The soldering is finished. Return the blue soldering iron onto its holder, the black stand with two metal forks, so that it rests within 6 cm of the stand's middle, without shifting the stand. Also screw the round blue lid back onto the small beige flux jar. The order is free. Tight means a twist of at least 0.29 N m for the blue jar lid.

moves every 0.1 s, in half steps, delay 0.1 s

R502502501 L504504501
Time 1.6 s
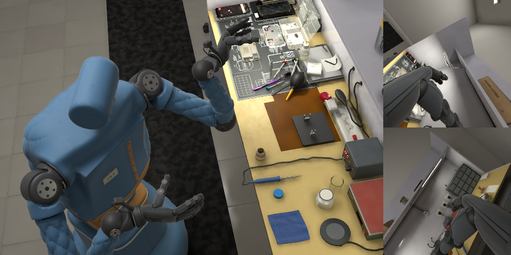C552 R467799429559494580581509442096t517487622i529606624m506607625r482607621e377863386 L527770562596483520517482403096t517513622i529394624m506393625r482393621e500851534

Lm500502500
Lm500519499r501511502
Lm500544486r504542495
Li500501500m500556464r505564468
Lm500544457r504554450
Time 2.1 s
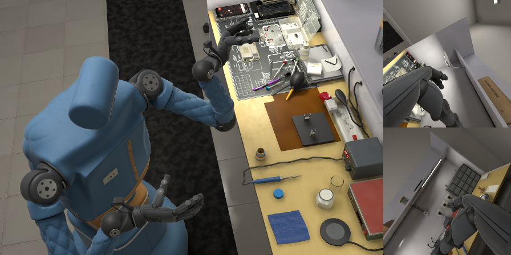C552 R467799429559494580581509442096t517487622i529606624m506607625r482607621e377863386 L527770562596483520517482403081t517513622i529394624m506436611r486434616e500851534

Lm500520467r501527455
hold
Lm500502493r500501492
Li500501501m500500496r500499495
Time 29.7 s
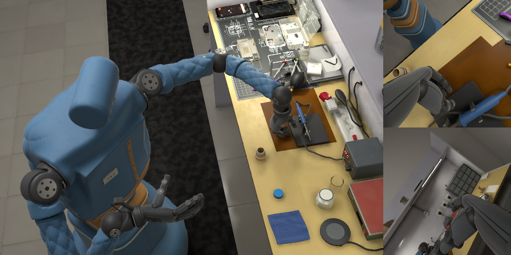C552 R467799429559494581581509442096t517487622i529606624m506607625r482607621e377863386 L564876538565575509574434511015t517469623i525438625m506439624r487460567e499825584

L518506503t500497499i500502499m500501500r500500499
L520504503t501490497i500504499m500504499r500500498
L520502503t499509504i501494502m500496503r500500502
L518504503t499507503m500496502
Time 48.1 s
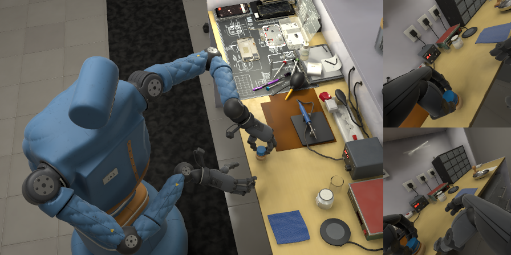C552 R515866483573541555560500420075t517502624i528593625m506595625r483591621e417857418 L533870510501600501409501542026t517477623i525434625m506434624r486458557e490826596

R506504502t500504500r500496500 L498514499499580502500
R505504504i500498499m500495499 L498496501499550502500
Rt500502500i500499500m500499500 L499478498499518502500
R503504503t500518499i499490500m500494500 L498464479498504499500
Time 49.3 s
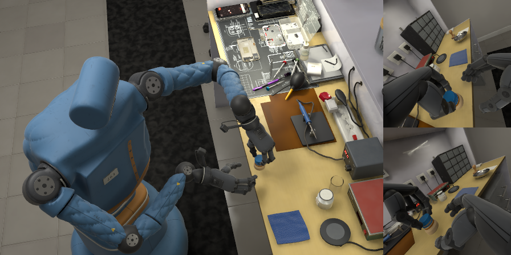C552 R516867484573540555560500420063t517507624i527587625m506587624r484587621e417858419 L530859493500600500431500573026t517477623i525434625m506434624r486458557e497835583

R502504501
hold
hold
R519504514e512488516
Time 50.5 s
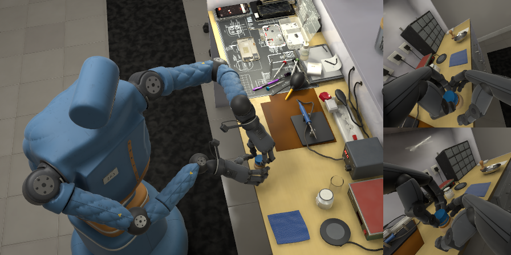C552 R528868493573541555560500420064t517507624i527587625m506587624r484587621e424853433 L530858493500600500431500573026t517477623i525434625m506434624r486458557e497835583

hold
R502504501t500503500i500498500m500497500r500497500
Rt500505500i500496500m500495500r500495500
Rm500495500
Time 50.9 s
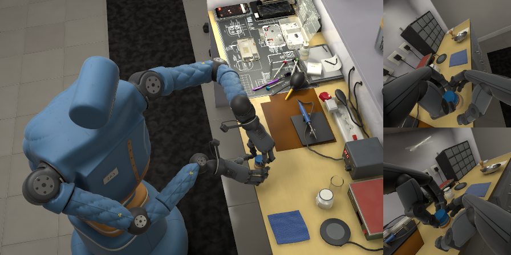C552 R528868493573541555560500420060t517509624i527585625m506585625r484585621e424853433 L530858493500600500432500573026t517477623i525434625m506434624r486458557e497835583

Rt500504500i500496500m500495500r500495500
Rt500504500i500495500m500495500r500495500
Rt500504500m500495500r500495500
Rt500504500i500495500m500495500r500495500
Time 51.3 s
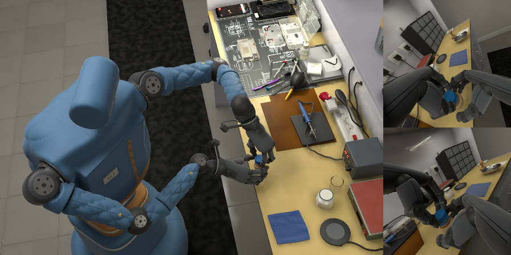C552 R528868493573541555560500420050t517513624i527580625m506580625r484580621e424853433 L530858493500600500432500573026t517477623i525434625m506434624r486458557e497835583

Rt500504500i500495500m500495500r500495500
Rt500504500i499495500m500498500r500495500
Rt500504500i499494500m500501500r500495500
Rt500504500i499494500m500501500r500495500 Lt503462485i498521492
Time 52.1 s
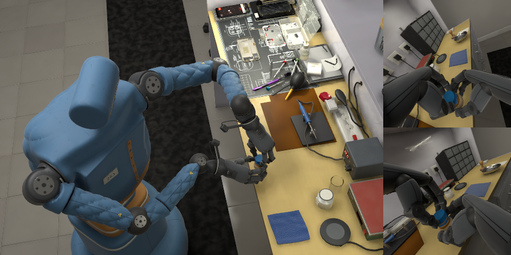C552 R528868493573541555560500420037t517521624i526573625m506577625r486567621e424853433 L530858493500600500431500573026t515477623i525434625m506434624r486458557e497835583

Rt502526492i498481495m500491498
R502504501500498500500t504536486i498474492m500487497 L502504501500506500500
R502504499500490500500t503532488i498477493m500489497 L502504501500534500500
R502504499500484500500t503533487i498475492m500487496r500499500e502490471 L502504501500564500500
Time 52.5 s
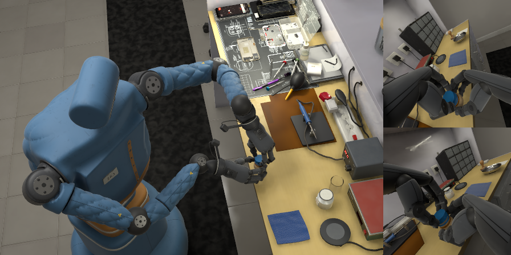C552 R528868493571541557563500422032t517525623i526572625m506576625r486567621e424853432 L530859493500600500440500580026t515477623i525434625m506434624r486458557e497834584

R503502497500482500500t504534487i498474492 L501502502500580500500t506462485
R505502497500480500500 L501502502500582500500
R505504497500480500500m500487497 L502502501499582502500
R503504497500480500500 L500502500499582502500
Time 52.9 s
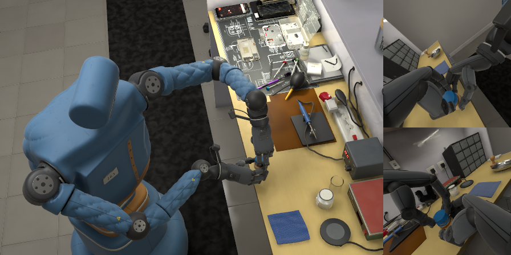C552 R529868492564540566572501430032t517525623i526571625m506576624r486566621e424851427 L530859493501600500487500599026t516477623i525434625m506434624r486458557e497833583

R502504499500480500500 L499502502500582500500
R502502499500480500500 L499502502500582500500
R504502499500480500500 L501502502502582501500
R504504499498482499500 L501502502502582501500
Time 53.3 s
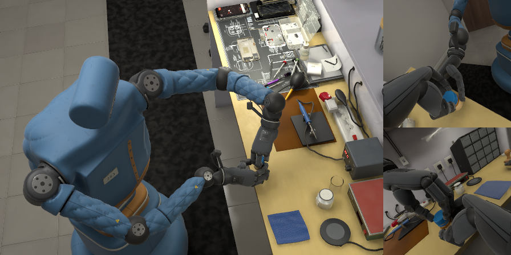C552 R529868492552540575582501443032t516525623i526571625m506576625r486566621e425847421 L529859493500600500554500584026t517477623i525434625m506434624r486458557e504836568

R504504499498482499500 L499502502500582500500e529480433
R504504499500480500500 L500502500500582500500e530456446
R504504501500480500500 L499502502502582501500e527446449
R504502501500480500500 L499502502502580501500e522442450
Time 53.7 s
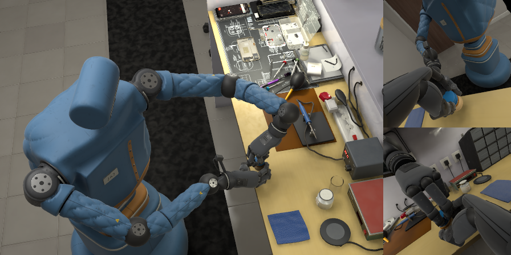C552 R529868492541540582589500455032t516525623i526571625m506576624r486566621e427841418 L529859493500600500592500538026t517477623i525434625m506434624r486458557e509829556

R504502501500482500500 L499502502500576500500e519446455
R506504502500484500500 L499502502500570500500e515442461
R506504502500484500500 L501502502502568501500e512432464
R506502502498484499500t505535486 L501500504502568501500e510426463
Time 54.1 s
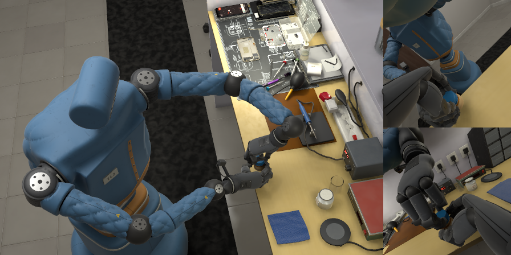C552 R529868492531540586594501466032t517524623i526571625m506575624r486566621e429836417 L529859493501600500600499491026t517477623i525434625m506434624r486458557e512820549

R504504499498484499500 L501502504502570501500e506430462
R506504500498482499500 L501502504502576501500e500434465
R506504500500480500500 L501502504502580501500e497444466
R506502500500482500500 L501502504502582501500e497458474
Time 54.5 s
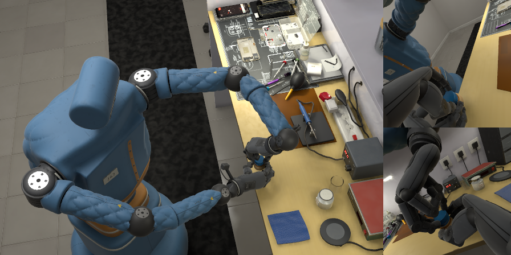C552 R529868492518540590598500481032t518524623i526570625m506575624r486566621e433825421 L529859494501600500576499435026t518477623i525434625m506435624r486458557e513803540

R504504499498484499500 L501504502502572501500e497470482
R502504499498490501500e504494514 L501502502502542501500
Lt498462485m500514494
R500504500500498500500 L501504504500504500500
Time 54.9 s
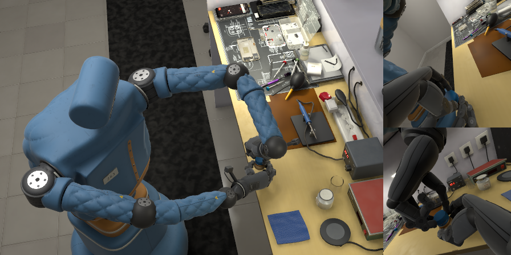C552 R530868492511540591599501487032t520523624i526570625m506574624r486566621e434823424 L529859494500600500551500414025t523477624i525434625m506437624r486458557e513799538

hold
Rt501537485i498476492m500490497
L503502503502506501500t495461485
L503502503502520501500e497484495
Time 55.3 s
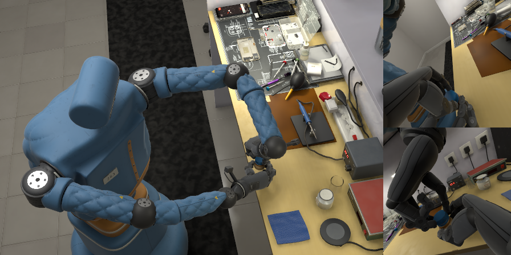C552 R530868492512540591599500487032t519523624i526570625m506574624r486566621e434824424 L529859494500600500549500413025t522477624i525434625m506437624r486458557e513799538

L501502502500528500500
L501502504e498484499
L501502504500508500500
L501502502t495461484
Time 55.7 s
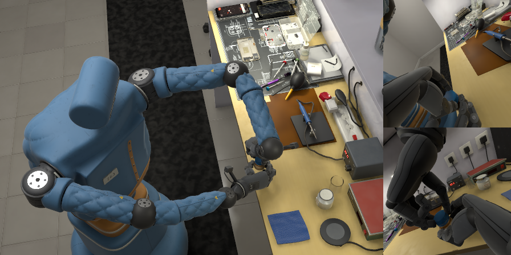C552 R530868492512540591599500487032t519523624i526569625m506574623r486566621e434824424 L530859494500600500538500408025t521477624i525434625m506437624r486458557e512796538

hold
Rt500525492i499485496m500494499
Rt500506499i500496499m500498500
Rt500499500i500501500m500501500r500501500 Lt495462485m500515493
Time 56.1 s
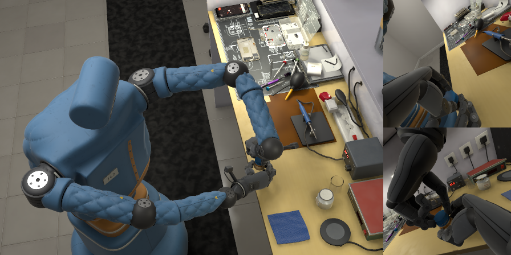C552 R530868492512540591599500487032t519523624i526569625m506574623r486566621e434824424 L530859494500600500538500408025t520477624i525434625m506436624r486458557e512796538

Rt500499500i500502500m500502500r500502500
Rt500499499i500504500m500503500r500503500 Lt502462486i499520493m500518492
Rt500499499i500503500m500503500r500503500 Lt509464486i499518493m500521490
Rt499493499i501507500m500507500r499509500
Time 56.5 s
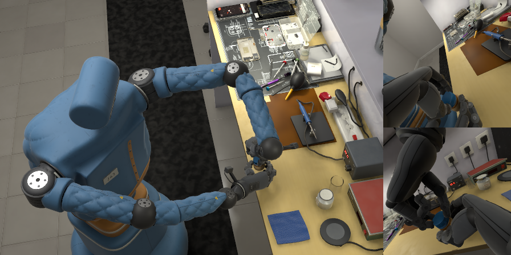C552 R529868492511540591599500488038t520519624i526572624m506576623r485569621e434824424 L530859494500600500537500407025t506476622i525437624m506432626r486458557e512796538

Rt498492500i501507501m500507501r499510500 Lt514464487i499517494
Rt497493500i501506500m500504501
Rt498499500m500500501
Rt499502500m500497500 Lt511462486
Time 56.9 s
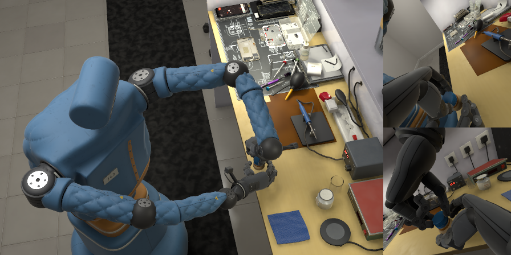C552 R530868492511540591599500488052t518512623i526579625m506582624r485578621e434824424 L530859494500600500537500407026t511477623i525436625m506433625r486458557e512796538

Rm500497500
hold
hold
Rt500496500i500504500m500504500r500505500
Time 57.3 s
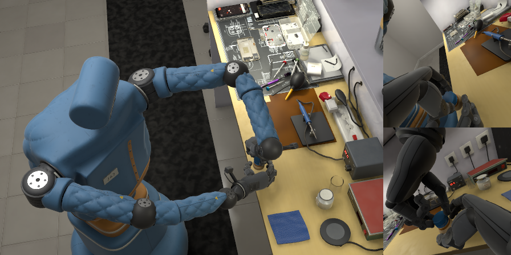C552 R529868492511540591599500488049t517514623i526579624m506579624r485579621e434824424 L530859494500600500537500407026t514477623i525435625m506434625r486458557e512796538

Rt500494500i501506500m500506500r499506500
hold
hold
Lt508461485m500519492
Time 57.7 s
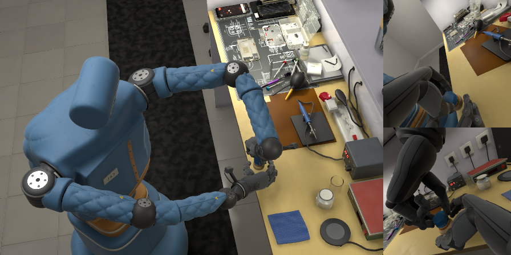C552 R529868492511540591599500488059t517509623i527585624m506585624r484584621e434824424 L530859494500600500537500407026t514477623i525435625m506434625r486458557e512796538

hold
R502502494
R499500475
R495498451
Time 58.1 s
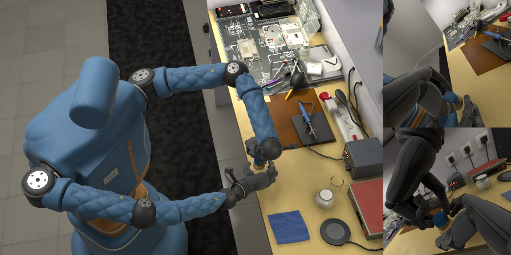C552 R529868489511540591599500488060t517508623i527585624m506585624r484585621e434823422 L530859494500600500537500407026t516477623i525435625m506435625r486458557e512796538

R492496431e483500443
R491490421496500501500e478498438 L502504509
R492480419487500503500e481470441 L506510529
R492468425481498503500 L509518550
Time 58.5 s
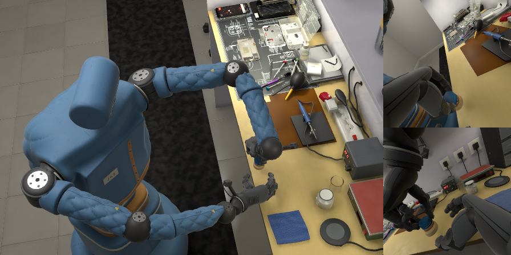C552 R527865473511544589599500488060t517508623i527585624m506585624r484585621e430820409 L530860496500600500537500407026t516477623i525435625m506435625r486458557e512796540

R493462428477498502500 L510524567
R492460431476500504500e486426463 L512526568e500520560
R493464442479500502500 L510536553e500544550
R495476457485500502500 L507542535t508461485e500558535
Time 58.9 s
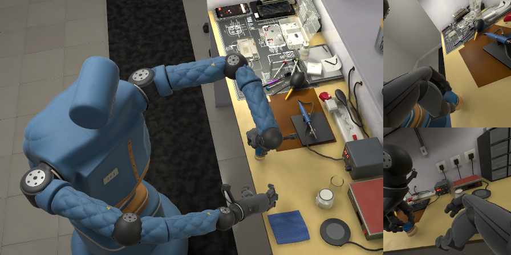C552 R525857458510559580599500488060t517508623i527585624m506585624r484585621e427806402 L532866509500600500537500407026t516477623i525435625m506435625r486458557e512801552

R498490477 L505536520e500544516
L502522507e499522504
R501502502 L500512500
L500508500
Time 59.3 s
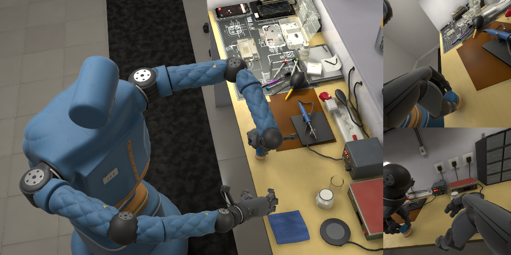C552 R525855455510561579599500488060t517508623i527585624m506585624r484585621e427803401 L532870512500600500537500407026t519477624i525435625m506435624r486458557e512807554

hold
hold
Lt502473492i499513496m500511495
Lt500494499i500503499m500503499
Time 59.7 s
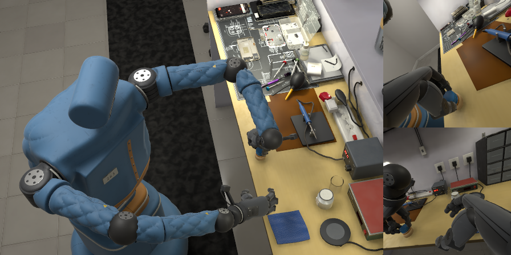C552 R525855455510561579599500488060t517508623i527585624m506585624r484585621e427803401 L532870512500600500537500407026t519477624i525435625m506435624r486458557e512807554

Lt500501500i500499500m500499500
Lt500502500i500499500m500499500
Lt500502500i500499500m500498500
Lt500502500i500498500m500498500
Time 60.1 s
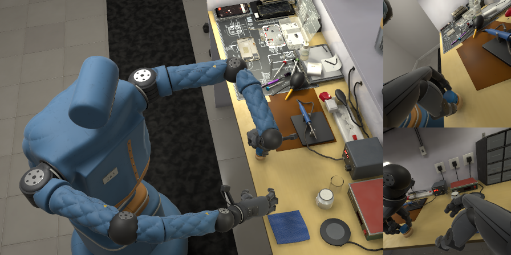C552 R525855455510561579599500488060t517508623i527585624m506585624r484585621e427803401 L532870512500600500537500407031t518480624i525432625m506433625r486458557e512807554

Lt500505500i501493500m500493500r500501502
Lt499508500i501486500m500488500r500501505
Lt499506500i501489500m500489500r500502507
Lt499503500r500502506
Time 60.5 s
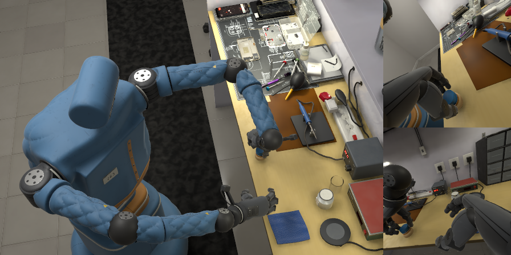C552 R525855455510561579599500488060t517508623i527585624m506585624r484585621e427803401 L532871511500600500537500407048t518487624i526421625m506422625r487459561e512808554

Li500499500r500501505
hold
L502496501500498500500
L502474501500490500500r500500501e501478498
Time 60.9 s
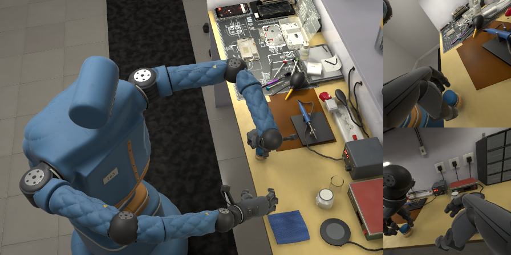C552 R525855455510561579599500488060t517508623i527585624m506585624r484585621e427803401 L532870511500600500537500407051t517487624i527420625m506420625r487460566e512807554

L498454501500482500500e498456501
L493442504500474500500e498450501
L488438505500470500500e494450507
L486440506500466500500e490450512
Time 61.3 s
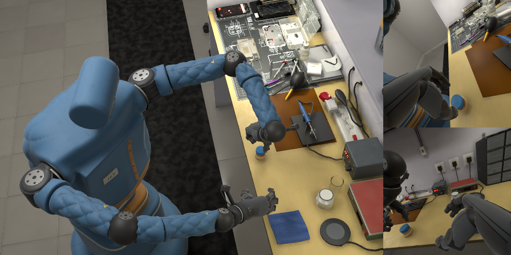C552 R525855455509561579599500488060t517508623i527585624m506585624r484585621e427803401 L531858512500600500553500416051t517487624i527420625m506420625r487460566e512798555

L483442508500466500500e490456514
L481446509499466502500e489460516
L483454508499470502500e492466514
L491472504500482500500
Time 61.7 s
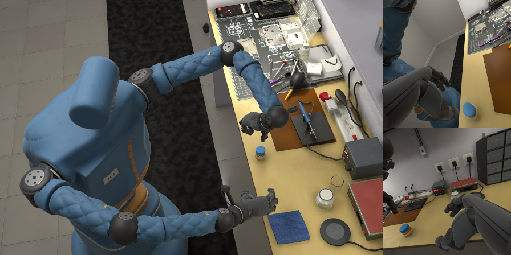C552 R525855455510561579599500488060t517508623i527585624m506585624r484585621e427803401 L527847513500600500571500430051t517487624i527420625m506420625r487460566e510790558

hold
hold
hold
hold
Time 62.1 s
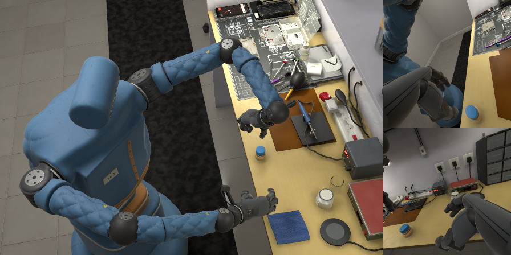C552 R525855455510561579599500488060t517508623i527585624m506585624r484585621e427803401 L526844513500600500574500433051t517487624i527420625m506420625r487460566e509788559

hold
hold
hold
hold
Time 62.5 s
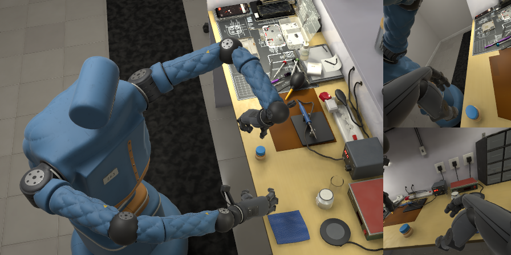C552 R525855455510561579599500488060t517508623i527585624m506585624r484585621e427803401 L526844513500600500574500433051t517487624i527420625m506420625r487460566e509788559

hold
hold
hold
hold
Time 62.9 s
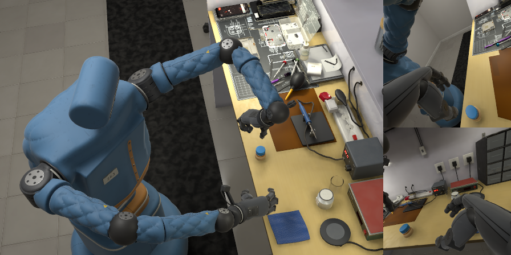C552 R525855455510561579599500488060t517508623i527585624m506585624r484585621e427803401 L526844513500600500574500433051t517487624i527420625m506420625r487460566e509788559

hold
hold
hold
hold
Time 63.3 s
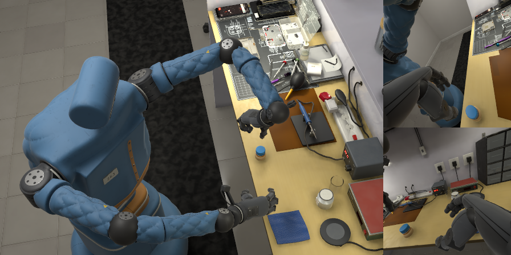C552 R525855455510561579599500488060t517508623i527585624m506585624r484585621e427803401 L526844513500600500574500433051t517487624i527420625m506420625r487460566e509788559

done
